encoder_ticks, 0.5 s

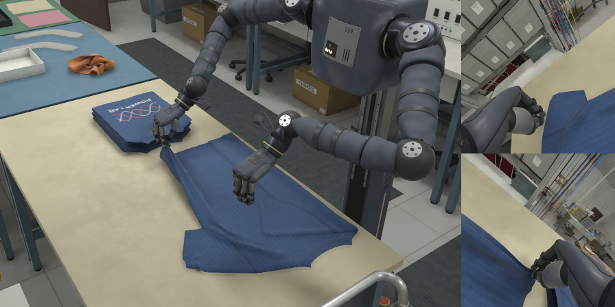R joints 32 71 -71 100 3 -29 81, 508 -387 879, 19 -1 -98, 98 0 19, 0, tips 14 39 125, 21 52 126, 5 51 127, -12 47 121, -28 49 109. L joints 53 39 -78 113 16 -78 77, 532 113 976, 13 0 -99, -99 -1 -13, 0, tips 14 -43 124, 22 -52 126, 4 -50 125, -13 -50 121, -28 -52 109. Torso joints 824. Base. Camera 1155 974 1783, -47 -70 -54, -83 56 0
2415,2853,1236,3191,2086,1714,2967,0,14,39,125,21,52,126,5,51,127,-12,47,121,-28,49,109,2652,2488,1161,3337,2234,1166,2922,0,14,-43,124,22,-52,126,4,-50,125,-13,-50,121,-28,-52,109,824,0,0,2048

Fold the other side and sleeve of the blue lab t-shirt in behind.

2327,2883,1288,3234,1938,1715,3091,0,21,83,99,19,28,114,5,36,118,-12,47,121,-28,49,109,2620,2518,1151,3463,2175,1086,2965,0,15,-46,123,21,-49,125,4,-49,124,-13,-51,121,-28,-53,109,823,0,0,2048
